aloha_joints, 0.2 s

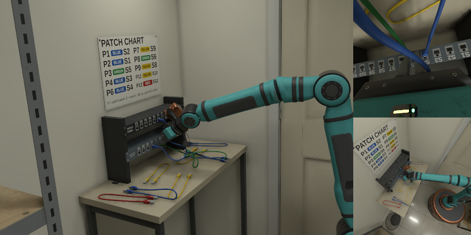R joints -16 6 101 -21 23 26, 855 202 116, 77 8 -63, -10 99 0, 13. Camera -175 1374 599, 60 -76 -23, -79 -61 -6
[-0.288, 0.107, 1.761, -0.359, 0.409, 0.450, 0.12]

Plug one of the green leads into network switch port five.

[-0.288, 0.102, 1.769, -0.359, 0.411, 0.449, 0.00]
